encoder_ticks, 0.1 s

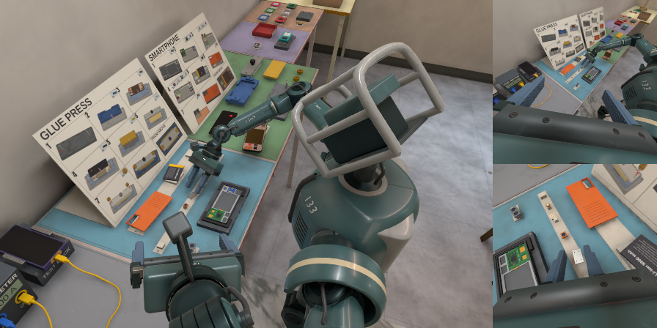R joints 83 60 -105 95 -57 35 -56, 514 -198 42, 28 65 -70, 93 -38 1, 33. L joints 58 96 0 108 -36 86 -24, 293 314 492, 47 -72 -50, -87 -48 -12, 110. Torso joints 488. Base. Camera 138 585 932, 18 -72 -67, -96 -27 4
2995,2729,853,3134,1399,2441,1406,33,2710,3139,2045,3276,1636,3022,1770,110,488,0,0,2048

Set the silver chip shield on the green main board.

2954,2701,888,3076,1453,2486,1311,33,2713,3139,2043,3277,1636,3023,1770,110,488,0,0,2048
